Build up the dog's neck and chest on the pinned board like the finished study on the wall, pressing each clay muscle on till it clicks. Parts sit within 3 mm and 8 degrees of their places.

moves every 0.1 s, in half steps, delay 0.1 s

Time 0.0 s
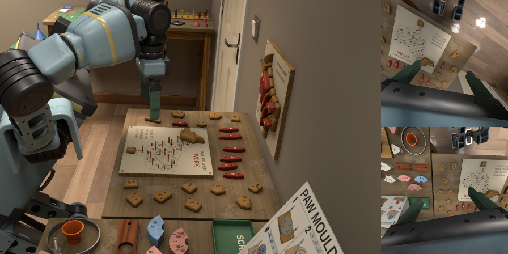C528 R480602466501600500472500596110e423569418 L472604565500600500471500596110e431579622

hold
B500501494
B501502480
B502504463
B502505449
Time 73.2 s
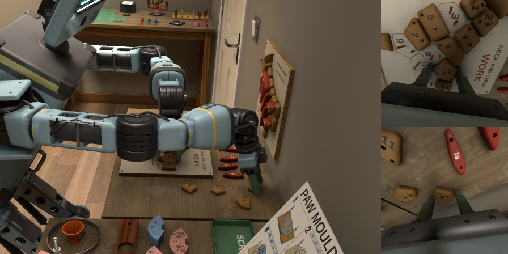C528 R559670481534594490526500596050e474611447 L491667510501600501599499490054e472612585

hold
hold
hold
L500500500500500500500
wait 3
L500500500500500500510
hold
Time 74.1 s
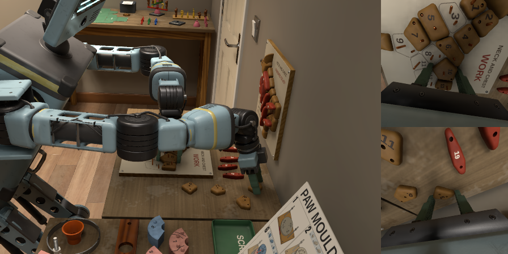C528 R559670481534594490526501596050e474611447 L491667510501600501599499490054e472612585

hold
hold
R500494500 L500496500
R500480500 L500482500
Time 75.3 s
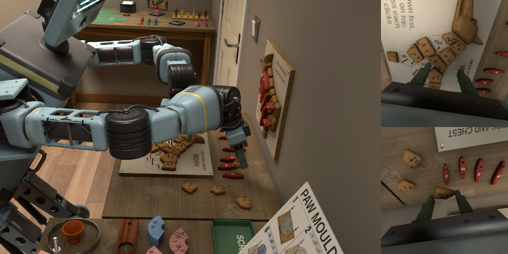C528 R544655494535594504484501599050e470604438 L500655527501600500600499492064e472606596

R425502565501452502500e494500485 L562506622501494502500
R425502565501452502500e497502493 L560504620501494502500
R425504565500452500500e498502496 L560506620500494500500
R424502563500452500500e501500502 L560506622502494499500
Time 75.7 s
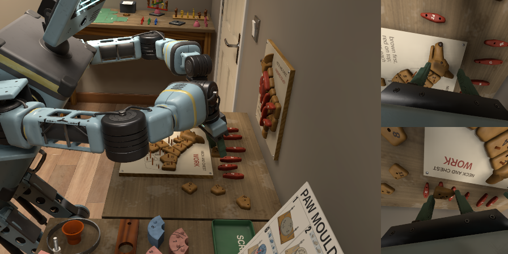C528 R528656509530594516449501586050e469603435 L513656553500600500600500496064e470607615

R424502563501452502500 L562504622502494499500
R424502563501452502500 L561504620500494500500
R424502563500452500500 L557506615500494500500
R424502563500452500500 L552504602502494499500
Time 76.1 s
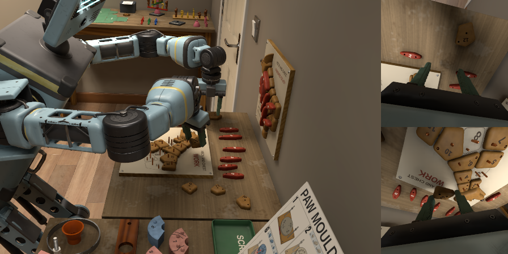C528 R511656522522594526421501562050e470604436 L526657580500600500600500501064e466609626

R429502559501456502500e510502524 L541502580
R438502549501462502500e509496527 L528502553e497494503
R450502537500470500500 L515502531499498498500
R466500527500480500500 L507498512
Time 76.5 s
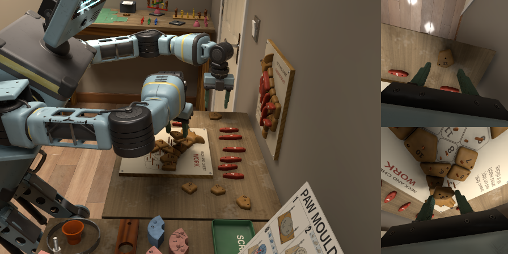C528 R496656535512594531406501534050e472604441 L534658596500600500600500503064e465610629

R481504516500490500500
R492506507
R498508501
R501506497
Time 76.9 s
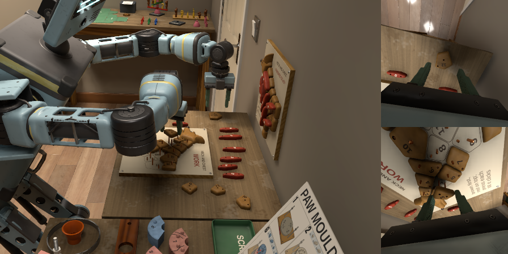C528 R492658538510594532404501527050e472605444 L534658597500600500600500504064e464609629

R502504499
hold
R500500500
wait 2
R500502500 L499512498
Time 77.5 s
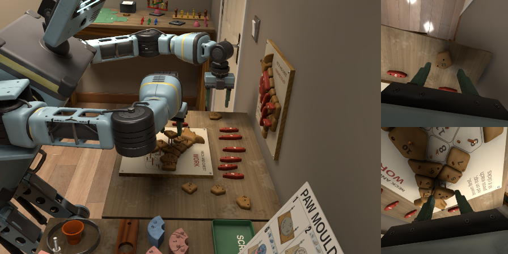C528 R492658538510594532404501527050e472605444 L534658597500600500600500504064e464609629

R500506500498500501500 L499526498
R500510500 L500538500
R500512500 L500544500501500502500
R500512500 L499538498
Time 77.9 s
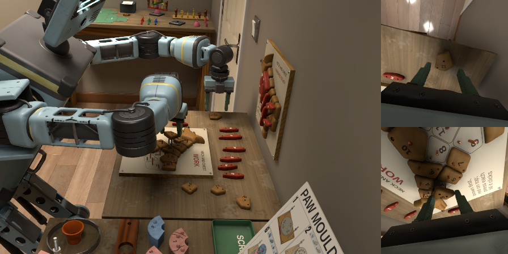C528 R492659538510594531404501527050e473606444 L534663597500600500600500504064e465612630

R500514500 L499526498
R500514500 L500512500
R500514500
L500500500
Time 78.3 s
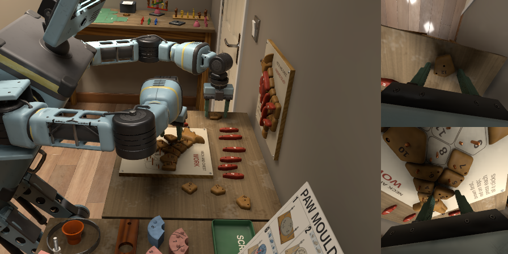C528 R492663538510594531404501527050e473608444 L534669596500600500600500504064e465615629

hold
R500500500
hold
R500500500500500500510 L500500500500500500460
R500500500500500500507 L500500500500500500460
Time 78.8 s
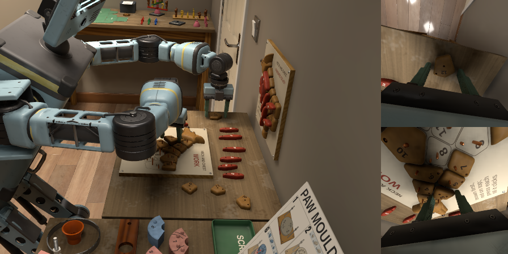C528 R492664538510594531404501527050e473608444 L534669596500600500600500504064e465615629

L500500500500500500460
L500500500500500500490
R500498500 L500500500500500500490
R500486500 L500500500500500500490
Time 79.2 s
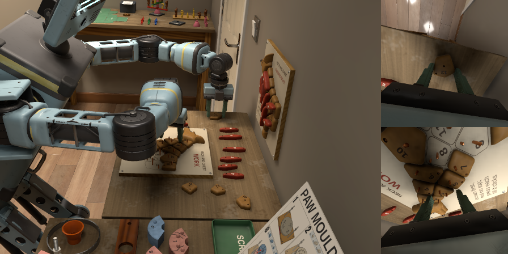C528 R492664538510594531404501527057e473608444 L534669596500600500600500504049e465615629

R499476498496500502500
R500484494477500507500
R498498490455500512500e513462575
R497504493455500512500e508466579
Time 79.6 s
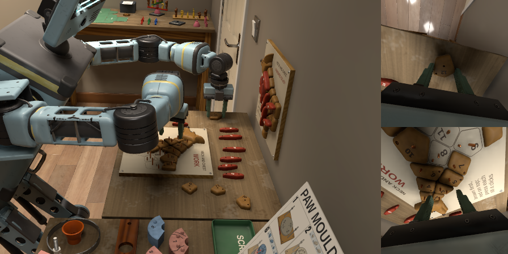C528 R492660536507598520404501527057e473605447 L534669596500600500600500504049e465615629

R498502494467500509500e505480561
R500502494481500506500
hold
hold
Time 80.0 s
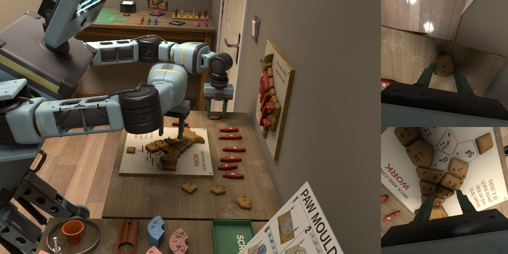C528 R492661535501600498404501527057e475600460 L534669596500600500600500504049e465615629

hold
R500500500500500500473
hold
hold
hold
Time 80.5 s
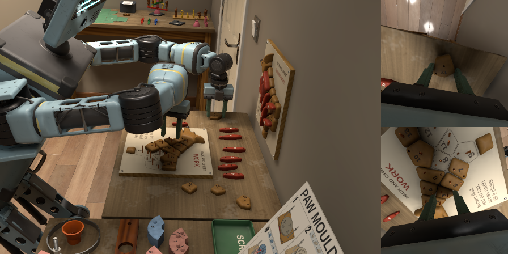C528 R492661535501600498404501527034e475600461 L534669596500600500600500504049e465615629

hold
hold
R500506500
R500518500
R500526500
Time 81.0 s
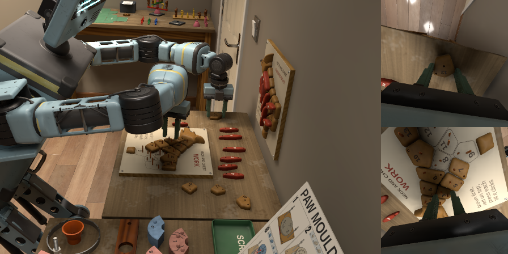C528 R492662535501600498404501527030e475601461 L534669596500600500600500504049e465615629

R500528500
R500528500
R500536500
R500542500
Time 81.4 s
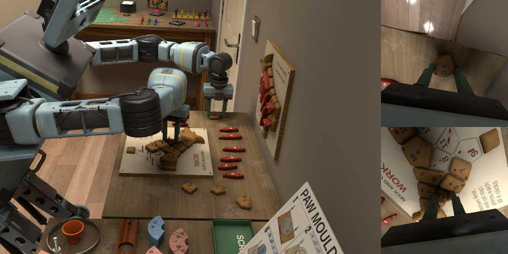C528 R492665535502600499404502527029e475603461 L534668596500600500600500504049e465615629

R500544500
R500532500e502508504
R500512500e500496500
R500492500e498490501
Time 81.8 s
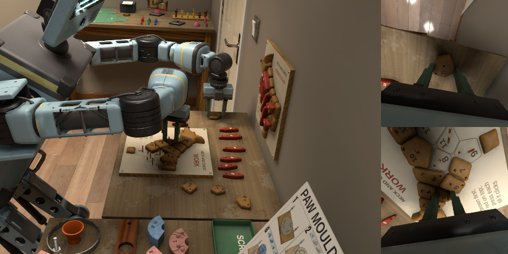C528 R492665535500600499404501527029e475603461 L534668596500600500600500504049e465615629

R500476500e497486499
R500472500e497484497
R500486500
hold
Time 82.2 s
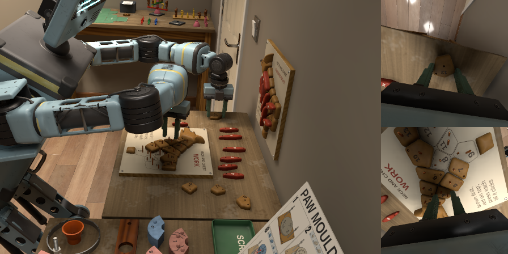C528 R492661535501600498404501527030e475600461 L534669597500600500600500504049e465615629

hold
hold
R508500488500506500535 L500484500
R520500475500512500500 L499464498500498500500
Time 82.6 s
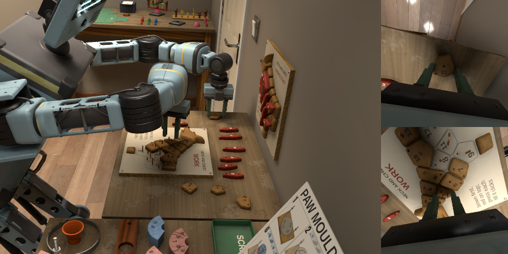C528 R492661535501600498404501528030e475600461 L534668596500600500600500504049e465615629

R535500453500526500500 L497446493500490500500e497470499
R548498437500538500500 L490440480500482500500e500464496
R557498427502544499500 L475450454500474500500e500472496
R559500422500548500500 L461470430500468500500e500484496
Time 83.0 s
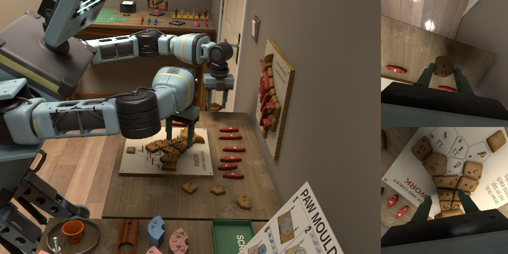C528 R501660524501600498413501548065e474600454 L533657593500600500599500514049e465609629

R561498421500548500500 L450486414500464500500e501490493
R561498421500548500500 L446498410500464500500e508498484
R561498421500548500500 L447502407498464501500e509498479
R561500421500548500500 L447502405499462503500e511494469
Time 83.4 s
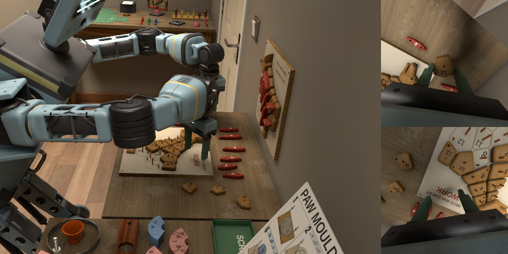C528 R514660506500600499436501577065e472600444 L522655574501600501592499539049e465607627

R562496423499548498500 L447498405500462500500
R561498421500548500500 L447502407500464500500
R561498421500548500500 L447504407498464501500
R561498421499548498500 L447502407498462501500
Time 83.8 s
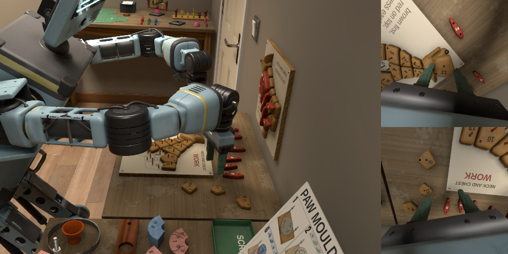C528 R528659489499600499469501595065e470602438 L510655554501600501577499563049e468606619

R561500421499548498500e503502503 L447500407498462501500e514492443
R560500424500548500500 L447500405498464501500e511488437
R553498433500542500500 L447500407500464500500e509488432
R543500446499534498500 L445502408500462500500
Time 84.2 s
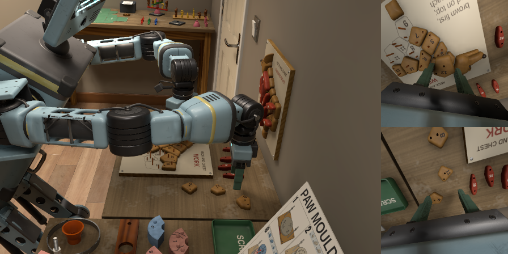C528 R541659472499600499505501600065e471603439 L498655533500600500557499582049e471605607

R530500462499522498500 L447502407500462500500
R519500477499512498500 L449502411498464501500
R508500488500506500500 L456500423498470501500
L464500437500476500500
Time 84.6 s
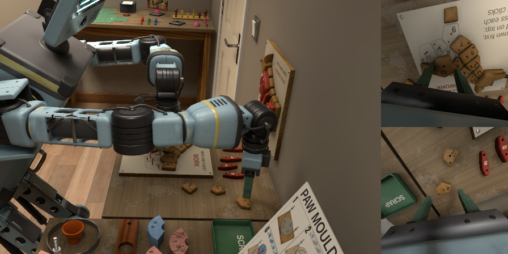C528 R547659464500600499520501598065e472605443 L487656513500600500532499595049e472604590

R501500502 L476500456500482500500e494492459
L484500472500490500500
L493504488
L497508497
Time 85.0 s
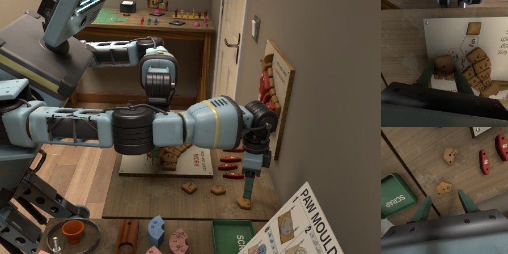C528 R547659464500600499520501598065e472605444 L482656504500600501521499598049e471603580

L500508500498500501500
L501504502
L501502502
hold
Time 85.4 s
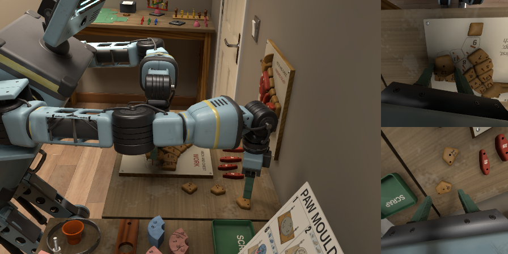C528 R547659464500600499520501598065e472605444 L482657504500600500521500598049e471604580

hold
hold
R500512500 L500502500
R500526500500498500500 L499506498
R500540500500496500500 L499510498
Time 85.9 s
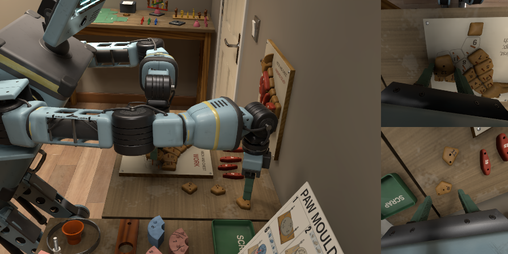C528 R547661464500600499520501598065e472605444 L482658504500600500521500598049e471604580

R500546500 L500512500
R498540501 L500516500
R500526500 L500516500
R500512500 L500516500
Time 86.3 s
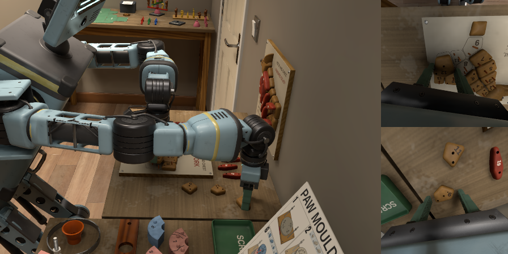C528 R547669464500600499519501598065e473610443 L482661504500600500521500598049e471606580

R500504500 L500516500
L500510500
hold
hold
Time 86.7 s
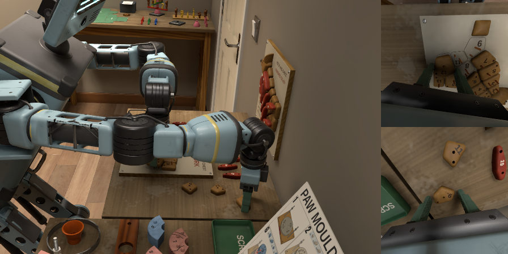C528 R547671464500600499519501598065e473611443 L482663504500600500521500598049e472607580

R500500500500498500460 L500500500502500499510
R500500500500498500460 L500500500502500499506
R500500500500500500460 L500500500500500500500
R500500500500502500490
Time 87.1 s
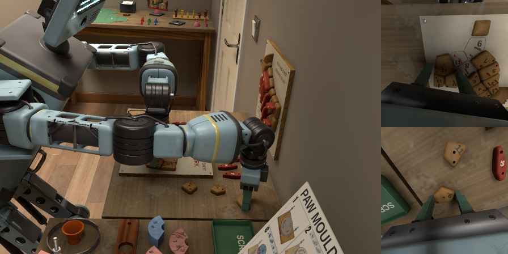C528 R547671464500600499518501598050e473611443 L482663504501600501521499598055e471607580

R500500500500500500490 L500492500
R500500500500500500490 L500478500
L499476498
L497488497
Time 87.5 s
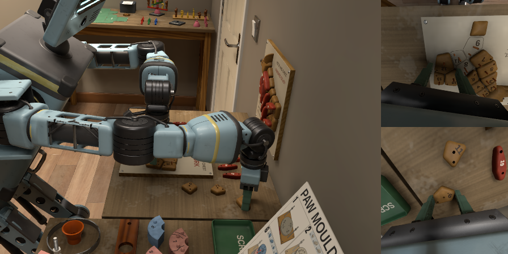C528 R547671464500600499518501598050e473611443 L482660504500600501521499598055e471606580

L494498496
hold
hold
hold
L500500500500500500480
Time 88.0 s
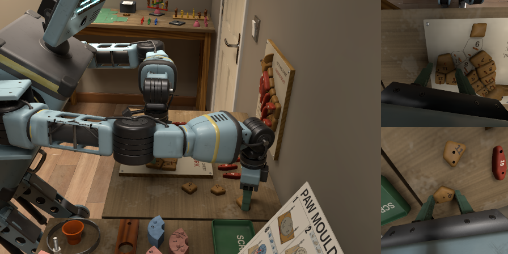C528 R547671464500600499518501598050e473611443 L481660503500600501521499598055e471605579

hold
hold
hold
L501506502
